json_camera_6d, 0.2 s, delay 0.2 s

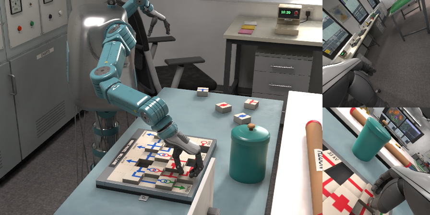R 80 197 1424, -1 92 39, 96 12 -26, 16, tips 14 30 123, 21 60 124, 4 63 124. L -14 -405 2526, -1 92 39, -88 17 -44, 96, tips 15 12 123, 21 -106 124, 4 -106 125. Base. Camera 789, 1 -92 -39
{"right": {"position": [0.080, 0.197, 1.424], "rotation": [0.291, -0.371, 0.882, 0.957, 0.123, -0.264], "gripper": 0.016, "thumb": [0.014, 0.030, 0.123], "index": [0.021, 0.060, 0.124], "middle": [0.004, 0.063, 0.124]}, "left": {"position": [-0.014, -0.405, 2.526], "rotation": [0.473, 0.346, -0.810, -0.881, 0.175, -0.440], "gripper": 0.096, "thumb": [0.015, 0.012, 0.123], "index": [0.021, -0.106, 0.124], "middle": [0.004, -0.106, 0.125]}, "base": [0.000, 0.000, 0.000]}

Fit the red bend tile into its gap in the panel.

{"right": {"position": [0.079, 0.193, 1.421], "rotation": [0.292, -0.370, 0.882, 0.956, 0.120, -0.266], "gripper": 0.057, "thumb": [0.015, 0.005, 0.125], "index": [0.021, 0.087, 0.126], "middle": [0.004, 0.087, 0.126]}, "left": {"position": [-0.012, -0.405, 2.523], "rotation": [0.473, 0.350, -0.808, -0.881, 0.175, -0.440], "gripper": 0.096, "thumb": [0.015, 0.012, 0.123], "index": [0.021, -0.106, 0.124], "middle": [0.004, -0.106, 0.125]}, "base": [0.000, 0.000, 0.000]}
